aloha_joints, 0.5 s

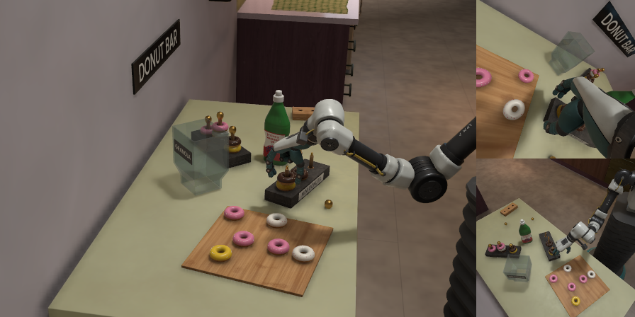R joints 29 10 95 -15 -94 35, 537 -360 123, 1 -1 -100, 73 -68 2, 62, tips 14 8 124, 24 85 125, 6 86 125, -10 41 66, -21 39 59. Torso joints 451. Base. Camera 930 1124 935, -16 -88 -45, -99 17 1
[0.501, 0.172, 1.665, -0.266, -1.646, 0.616, 0.65, 0.014, 0.008, 0.124, 0.024, 0.085, 0.125, 0.006, 0.086, 0.125, -0.010, 0.041, 0.066, -0.021, 0.039, 0.059, 0.451, 0.000, 0.000, 0.000]

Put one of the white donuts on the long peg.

[0.508, -0.004, 1.447, -0.444, -1.447, 0.692, 0.65, 0.015, 0.007, 0.124, 0.024, 0.085, 0.125, 0.006, 0.086, 0.126, -0.010, 0.041, 0.066, -0.021, 0.039, 0.060, 0.451, 0.000, 0.000, 0.000]
